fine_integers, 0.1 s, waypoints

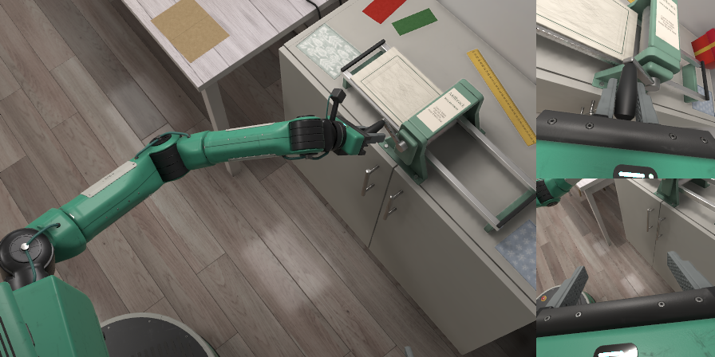R 631 -219 1071, 22 81 -54, 97 -25 1, 110. L 886 242 931, 82 -4 -57, 23 -89 39, 24. Camera 483 -273 2151, 10 39 -92, 92 -40 -7
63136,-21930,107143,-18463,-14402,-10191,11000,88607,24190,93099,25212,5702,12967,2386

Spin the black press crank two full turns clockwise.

63084,-21768,107189,-18456,-14429,-10199,11000,90055,20734,97523,25019,5729,12978,1926
